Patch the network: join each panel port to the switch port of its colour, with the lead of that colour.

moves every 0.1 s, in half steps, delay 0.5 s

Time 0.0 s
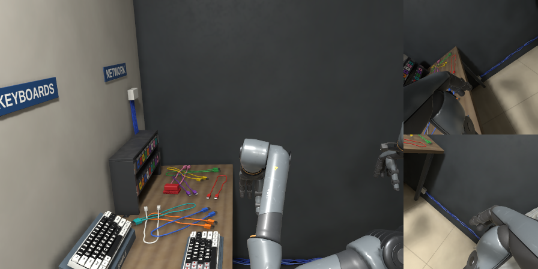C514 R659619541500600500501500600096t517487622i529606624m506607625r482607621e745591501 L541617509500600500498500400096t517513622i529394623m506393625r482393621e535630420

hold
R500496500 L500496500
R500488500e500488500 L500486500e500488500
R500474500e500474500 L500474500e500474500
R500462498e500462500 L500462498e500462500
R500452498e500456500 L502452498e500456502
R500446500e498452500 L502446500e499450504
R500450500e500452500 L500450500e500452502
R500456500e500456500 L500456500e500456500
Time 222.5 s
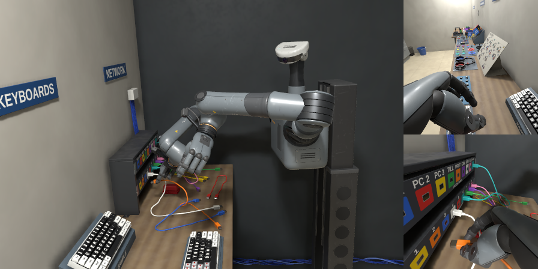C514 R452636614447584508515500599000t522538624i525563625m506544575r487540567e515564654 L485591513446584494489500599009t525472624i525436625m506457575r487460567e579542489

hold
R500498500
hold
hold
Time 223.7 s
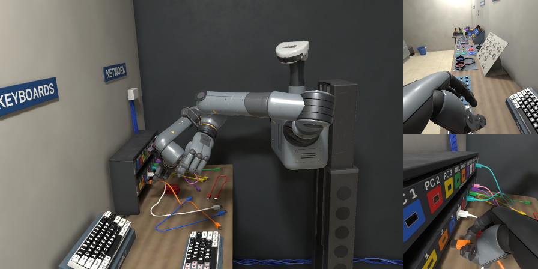C514 R448636614447584510518500598000t522538624i525563625m506544575r487540567e515566651 L485591513446584494489500599009t525472624i525436625m506457575r487460567e578542489

R492500501
R489500502
R489500502
R489498502
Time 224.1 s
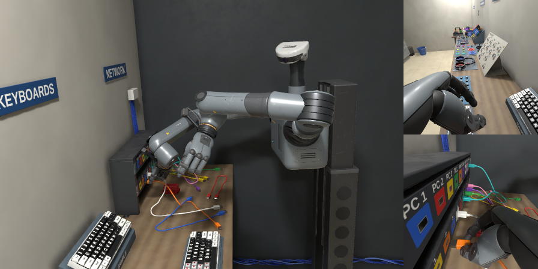C514 R446636613449584517530499595000t522538624i525563625m506544575r487540567e516570644 L485591513446584494489500599009t525472624i525436625m506457575r487460567e578542489

R489498502
R489500502
hold
R493502503502500500500
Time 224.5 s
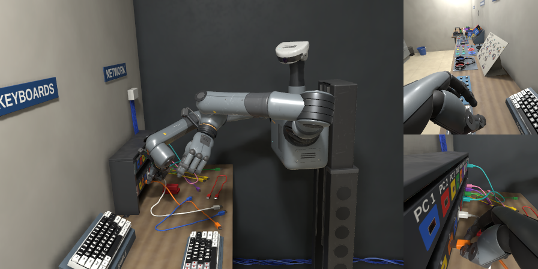C514 R444636613449584518533499595000t521538624i525563625m506544575r487540567e517572640 L485591513446584494489500599009t525472624i525436625m506457575r487460567e578542489

hold
hold
hold
hold
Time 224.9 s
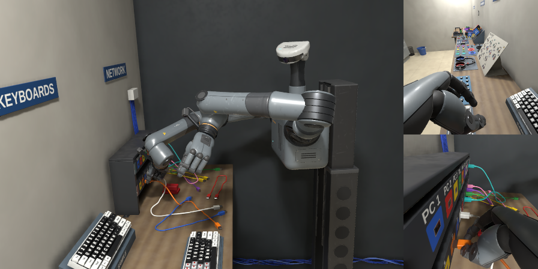C514 R443636613449584518533499595000t521539623i525564626m506544575r487540567e518573639 L486591513446584494489500599009t525472624i525436625m506457575r487460567e579542489

hold
hold
hold
hold
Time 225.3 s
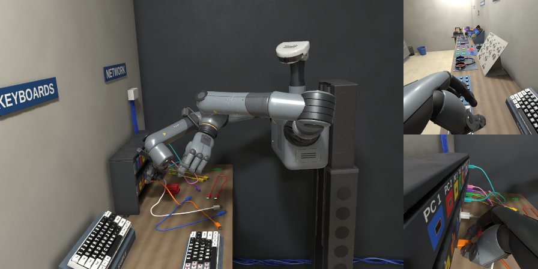C514 R443636613449584519533498594000t521539623i525564626m506544575r487540567e518573638 L486591513446584494489500599009t525472624i525436625m506457575r487460567e579542489

R489502502
R485502503
hold
hold
